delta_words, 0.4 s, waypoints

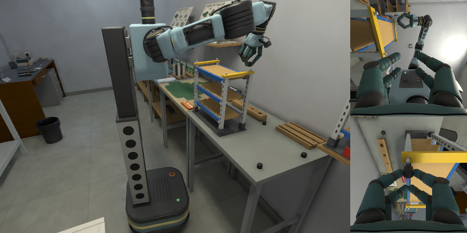R 346 197 921, -9 97 24, -93 0 -36, 15, tips 18 -16 131, 19 15 130, -19 6 128, -19 -7 127. L 103 130 1253, 35 1 -94, -2 -100 -2, 31, tips 19 23 131, 19 -23 131, -19 -23 131, -19 23 130. Base. Camera 1350, -2 47 88, 100 3 0

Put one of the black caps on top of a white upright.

R right 3 down 2 near 10 tipaway 0 close 14t500508497i500488495m500497498r500504498 L right 0 tipaway 0 close 1i500499500m500500500r500501500 B500500500
